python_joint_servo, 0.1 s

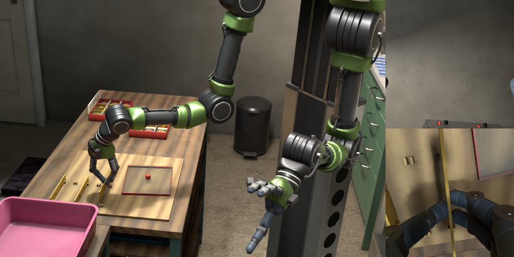R joints 12 5 92 -19 -67 -146, 524 -343 74, -7 6 -100, -72 68 9, 0, tips 0 -9 145, 12 7 146, -12 7 146. L joints 20 -15 135 0 -69 0, 531 384 362, 94 34 0, 0 0 -100, 126, tips 0 75 145, 12 -74 147, -12 -74 147. Torso joints 708. Base. Camera 1175 1027 1023, -53 -72 -45, -81 58 3
right.servo_j([0.213, 0.087, 1.607, -0.325, -1.175, -2.551])
right.gripper.move(0.000)
right.move_thumb(0.000, -0.009, 0.145)
right.move_index(0.012, 0.007, 0.146)
right.move_middle(-0.012, 0.007, 0.146)
left.servo_j([0.350, -0.270, 2.350, 0.003, -1.202, 0.001])
left.gripper.move(0.126)
left.move_thumb(0.000, 0.075, 0.145)
left.move_index(0.012, -0.074, 0.147)
left.move_middle(-0.012, -0.074, 0.147)
torso.move(0.708)
base.move(0.000, 0.000, 0.000)

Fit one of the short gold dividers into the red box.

right.servo_j([0.332, 0.012, 1.750, -0.326, -1.250, -2.547])
right.move_thumb(0.000, 0.000, 0.141)
right.move_index(0.012, 0.000, 0.143)
right.move_middle(-0.012, 0.000, 0.143)
left.servo_j([0.347, -0.271, 2.352, 0.000, -1.203, 0.004])
